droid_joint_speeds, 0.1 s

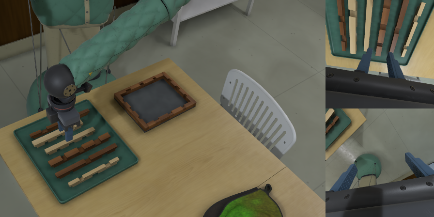R joints 123 69 -99 121 -69 103 -127, 590 -375 313, 0 0 -100, 0 -100 0, 110. L joints 115 12 -119 84 118 -71 173, 829 -85 130, 0 1 -100, 93 37 0, 34. Torso joints 483. Camera 1646 -97 1120, -64 24 -73, 22 97 12

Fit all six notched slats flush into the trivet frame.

[0.01, -0.01, 0.00, -0.01, 0.01, 0.01, 0.01, 0.00, 0.18, -0.19, -0.34, -0.09, 0.37, 0.23, 0.02, 0.69, -0.006]
